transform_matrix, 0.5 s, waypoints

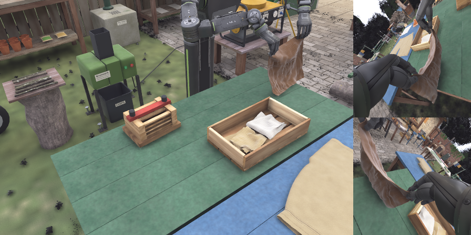R 589 -117 233, 8 3 -100, 93 36 9, 0, tips 14 38 105, 20 45 106, 3 37 105, -11 38 103, -24 39 92. L 583 102 253, 5 -6 -100, -69 72 -8, 0, tips 15 -37 102, 20 -47 105, 4 -45 104, -11 -40 102, -23 -42 92. Base. Camera 1391 -1245 858, -66 44 -60, 59 80 -6
right matrix: -0.366 0.927 0.080 0.589 0.930 0.365 0.032 -0.117 0.001 0.086 -0.996 0.233; gripper: 0.000; thumb: 0.014 0.038 0.105; index: 0.020 0.045 0.106; middle: 0.003 0.037 0.105; ring: -0.011 0.038 0.103; little: -0.024 0.039 0.092
left matrix: -0.724 -0.688 0.053 0.583 -0.690 0.721 -0.064 0.102 0.006 -0.083 -0.997 0.253; gripper: 0.000; thumb: 0.015 -0.037 0.102; index: 0.020 -0.047 0.105; middle: 0.004 -0.045 0.104; ring: -0.011 -0.040 0.102; little: -0.023 -0.042 0.092
base: 0.000 0.000 0.000

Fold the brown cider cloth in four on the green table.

right matrix: -0.343 0.939 0.035 0.576 0.939 0.343 0.010 -0.119 -0.003 0.036 -0.999 0.296; gripper: 0.001; thumb: 0.017 0.068 0.090; index: 0.015 0.025 0.097; middle: 0.004 0.032 0.101; little: -0.023 0.039 0.092
left matrix: -0.705 -0.709 0.028 0.575 -0.709 0.704 -0.032 0.102 0.003 -0.042 -0.999 0.298; gripper: 0.001; thumb: 0.016 -0.056 0.092; index: 0.017 -0.034 0.099; middle: 0.004 -0.039 0.101; ring: -0.011 -0.041 0.102; little: -0.023 -0.043 0.092
